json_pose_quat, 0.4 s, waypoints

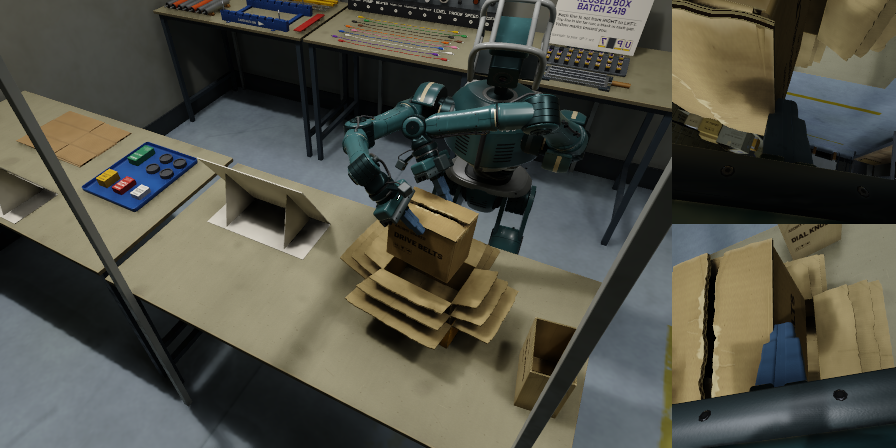R 570 -33 357, -12 67 -73, 99 0 -16, 0. L 432 -9 356, 29 61 -73, -95 28 -15, 0. Base. Camera 1374 221 1170, -62 -38 -69, -49 87 -4
{"right": {"position": [0.570, -0.033, 0.357], "rotation": [0.305, -0.678, -0.637, -0.201], "gripper": 0.000}, "left": {"position": [0.432, -0.009, 0.356], "rotation": [0.328, -0.580, 0.728, 0.160], "gripper": 0.000}, "base": [0.000, 0.000, 0.000]}

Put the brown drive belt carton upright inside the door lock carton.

{"right": {"position": [0.568, -0.012, 0.291], "rotation": [0.321, -0.655, -0.659, -0.185]}, "left": {"position": [0.437, 0.002, 0.291], "rotation": [0.330, -0.594, 0.717, 0.157]}}
